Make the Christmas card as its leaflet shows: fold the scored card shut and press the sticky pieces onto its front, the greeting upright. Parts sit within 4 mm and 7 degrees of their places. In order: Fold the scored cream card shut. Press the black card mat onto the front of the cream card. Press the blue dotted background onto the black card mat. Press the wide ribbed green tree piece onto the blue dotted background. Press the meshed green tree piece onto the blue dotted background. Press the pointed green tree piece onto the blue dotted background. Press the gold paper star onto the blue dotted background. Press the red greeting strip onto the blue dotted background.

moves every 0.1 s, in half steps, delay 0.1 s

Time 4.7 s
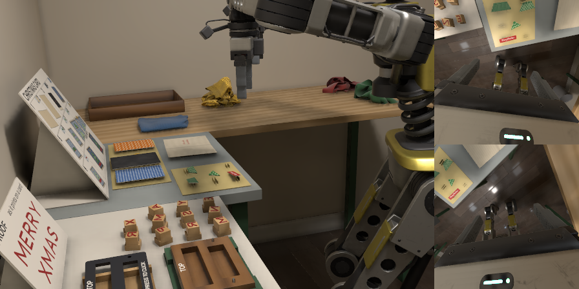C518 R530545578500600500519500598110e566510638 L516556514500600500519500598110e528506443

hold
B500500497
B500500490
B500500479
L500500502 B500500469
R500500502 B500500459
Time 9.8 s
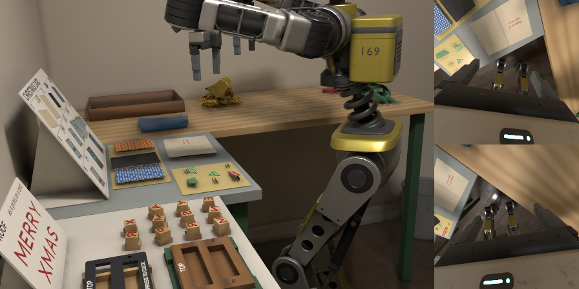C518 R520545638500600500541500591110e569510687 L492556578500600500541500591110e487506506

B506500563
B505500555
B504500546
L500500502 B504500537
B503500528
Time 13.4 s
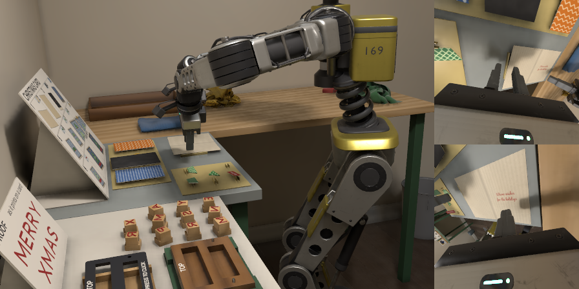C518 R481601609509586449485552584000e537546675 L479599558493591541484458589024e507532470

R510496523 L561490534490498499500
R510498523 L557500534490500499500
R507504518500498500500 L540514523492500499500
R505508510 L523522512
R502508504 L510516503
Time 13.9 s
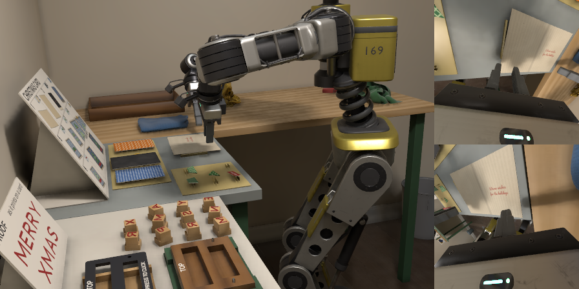C518 R484601615509586449483552584000e541546679 L493599567493594533483466592024e502533478

hold
hold
hold
R500516500 L498522504494500498500
R502530500500502498500 L496542506490500497500
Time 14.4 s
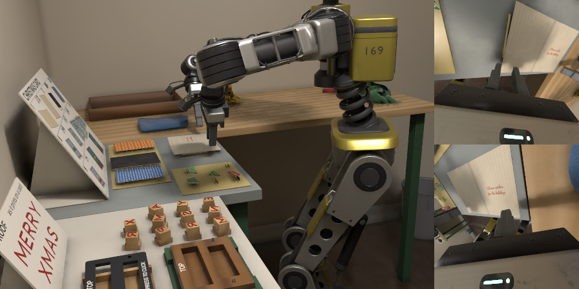C518 R484603615510586449484551584000e541546679 L494602567494595532482468593024e501534479

R502532500 L497538508
R500522500 L498522504
R500514500 L500508502
R500508500 L500504504
L499502508
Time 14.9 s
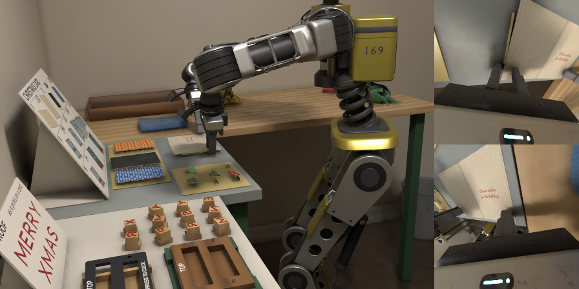C518 R484608615510586449485552584000e541549678 L493607568495596529482471594025e500536483

L499502512502500500500
L499496512516500503500
L498486506530500506500
L498474504537500507500e534500443
L499462508537500507500
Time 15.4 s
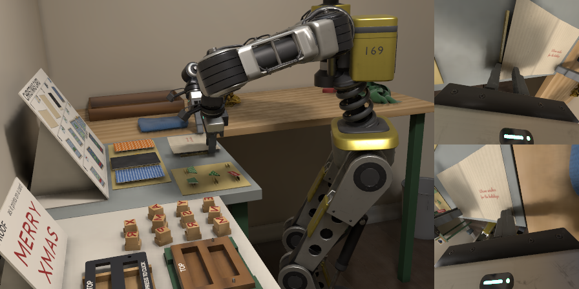C518 R484608616510586449485552584000e541549678 L493605570491589545483454587024e504537476

L497452516537500507500
L492444523534500506500
L480438535526500504500
L467434548514500503500
L454442563506500502500
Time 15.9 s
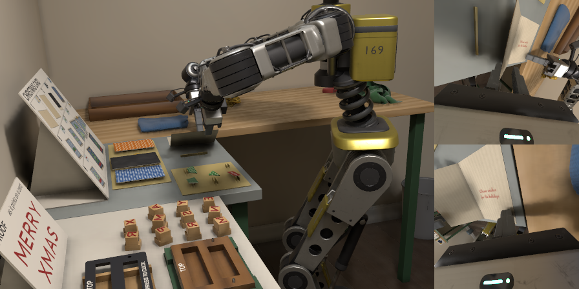C518 R484608615510586449485552584000e541549678 L489589578487574566486432572024e507536471

L447456574
L442474582
L440492584e456492589
L448510582500500500500
L459528575
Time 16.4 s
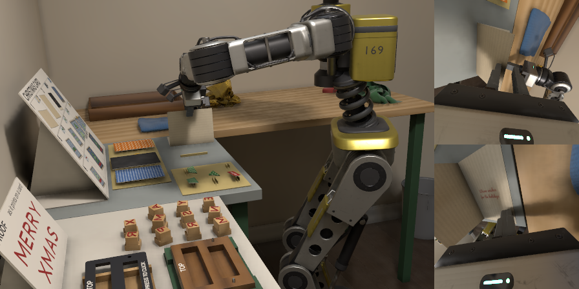C518 R484608615510586449485552584000e541549678 L475583597487573567486432572024e497534488

L474542562
L489554541500500500476
L500564496496500500500
L509570453490500499500
L512560437480500497500
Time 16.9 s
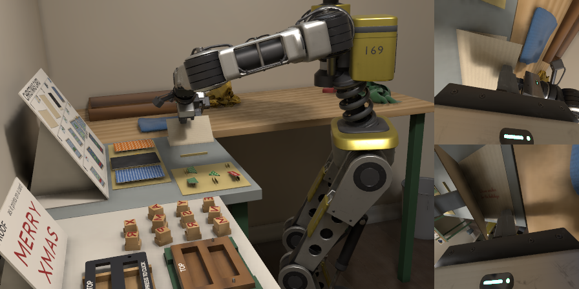C518 R484608615510586449485552584000e541549678 L471596606488575565486434573000e494540502

L510546443470500494500
L507532457463500493500
R500502500 L506522468463500493500
R500494506 L505512480463500493500
R497480516 L501506488463500493500
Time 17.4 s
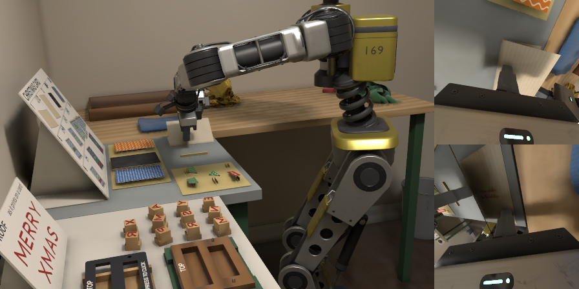C518 R484608616510586449485552584000e541549678 L474606594493591541483458589000e493538502

R491466541 L500504498464500495500
R484456561502500502500 L500506502468500494500
R469452570508506501500e499464512 L500508504478500496500
R453450569516512501540e484458501 L500512502488500497500
R440450566524516502540 L500520500494500500500
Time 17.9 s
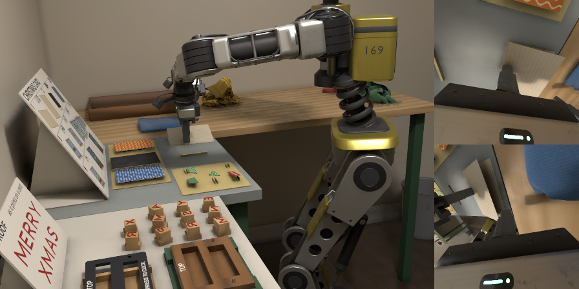C518 R478596631507589454488546588009e541541681 L474608593498599515482485597000e492534518

R436452563528518502540 L500526500
R436456559530520502540 L500530500
R434460557530520502540 L500536500
R434460555530522500532
R436460555530522498500
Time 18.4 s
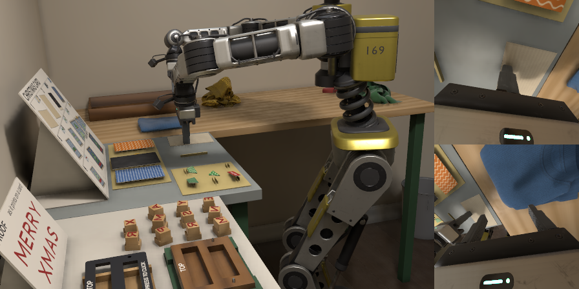C518 R461583647499598479505521598110e531530673 L474609593497599514482486597000e492535519

R436462553528520498500
R439466548526518496500
R452472537520514497500
R466482526514508499500
R481494515
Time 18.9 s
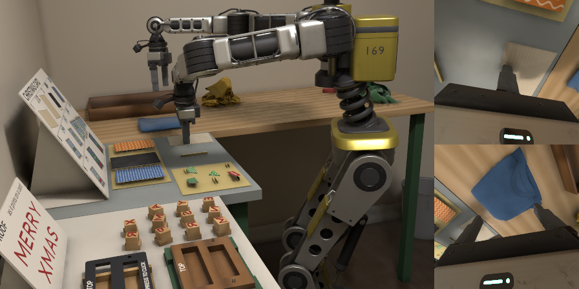C518 R448574658500600499520501598110e520523656 L474609594497599514482486597000e492535519

hold
R494504502
hold
hold
R496504502500500498500
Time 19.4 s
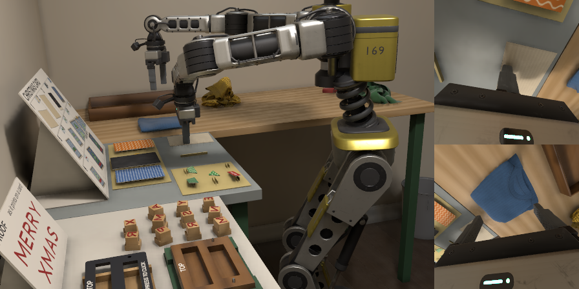C518 R447574659500600500520500598110e519522654 L474609594497599514482486597000e492535519

hold
L502522500
L502496500
R498502500 L498474494500500498500
L487456483
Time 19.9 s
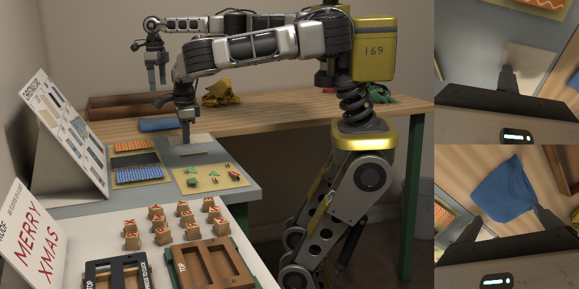C518 R447575659501600500520500598110e519522653 L474608593498599513482487597000e492534519

L474452466498498500540
L458460447496496500540
L445470434494496498540
L443478426492496499540
L443484424492496499540
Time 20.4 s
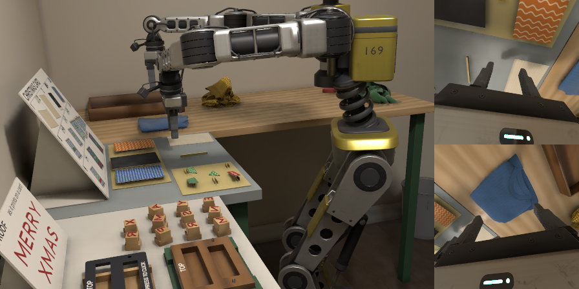C518 R447574659501600500520500598110e519522653 L464597581498600510479490597069e491528511

L441490424494496498529
L441498424494494498500e501492480
L441502424492494499500
L443506428492496499500
L449512433494496498500
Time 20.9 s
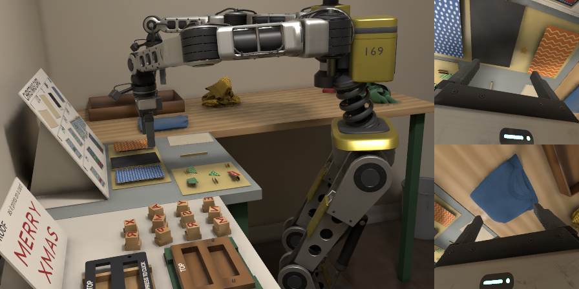C518 R447574659501600500520500598110e519522653 L446596558500600503474497597109e492526503

L462518450496498498500
L476520470
L489516485498500500500
L496508494
hold
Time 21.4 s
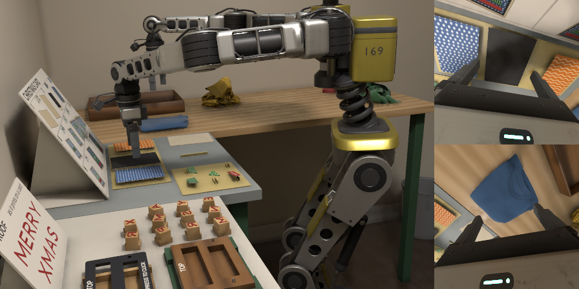C518 R447574659501600500520500598110e519522653 L440600550501600500473500596109e492529503

hold
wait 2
L500518500
L500536500498500502500
L500536500
L500522498
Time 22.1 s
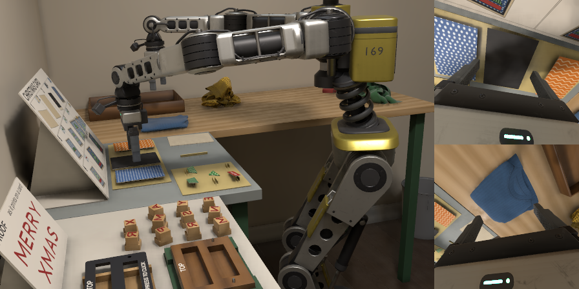C518 R447574659501600500520500598110e519522653 L440604550500600499473500596109e492532504

L498510498
L500506500
hold
hold
hold
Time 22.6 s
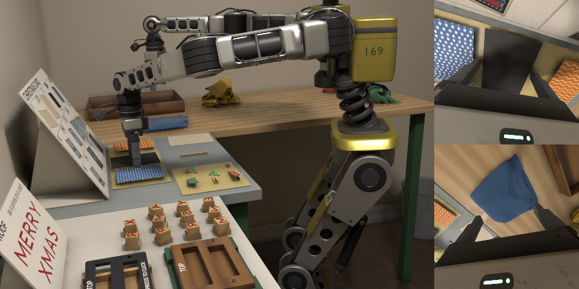C518 R447574659501600500520500598110e519522653 L440607550499600499473500596109e492532504

L500500500500500500482
hold
hold
hold
L500494500500500500493
L500484500500500500504
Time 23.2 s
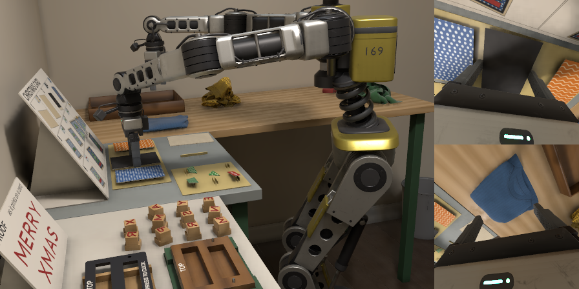C518 R447574659501600500520500598110e519522653 L440607550499600499473500596097e492532504

L505472510
L516464525
L532464550500502498500
L547474571500504498500
L558484586500504500500
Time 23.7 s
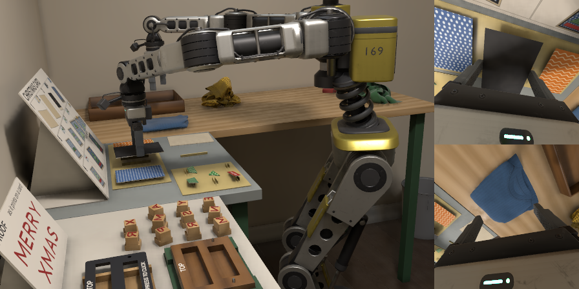C518 R447574659501600500520500598110e519522653 L444599556500600500474500597097e492529505

L560490590500504500500
L561496592500504500500
L561500592500506500500
L561506592502506500500
L560510590502504500500
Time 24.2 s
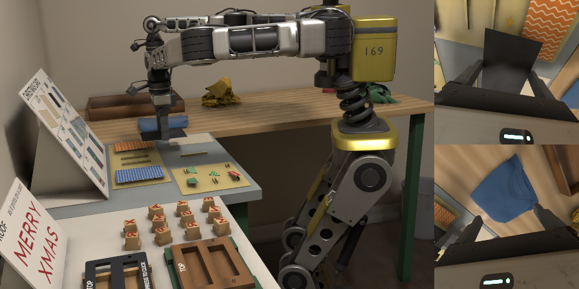C518 R447574659501600500520500598110e519522653 L461597582500600499479501598097e491528520

L558514586502504500500e507506570
L554520580500504500500e513504567
L543524563e512512561
L527526542500502500500
L514520521
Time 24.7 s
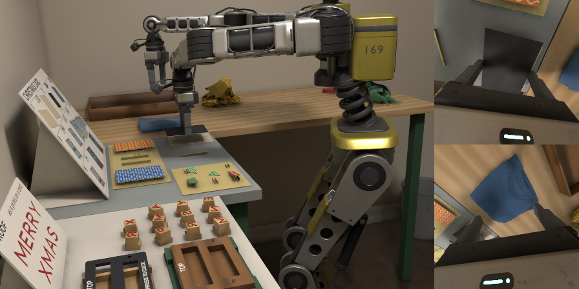C518 R447575659501600500520500598110e519522653 L475602603500600499481501598097e494530536

L505510508
hold
hold
hold
L500510498
L500518498
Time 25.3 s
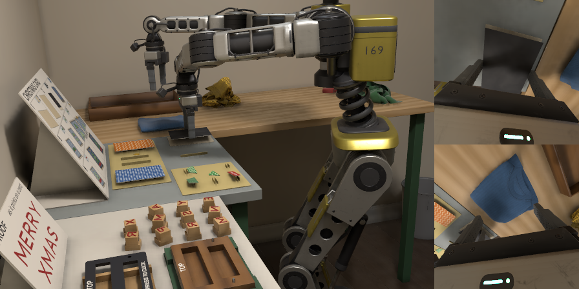C518 R447574659501600500520500598110e519522653 L476604604500600500482500598097e494532537

L500520498
L500514500
L500508502
L500504502502500500514
L500502500502500500510
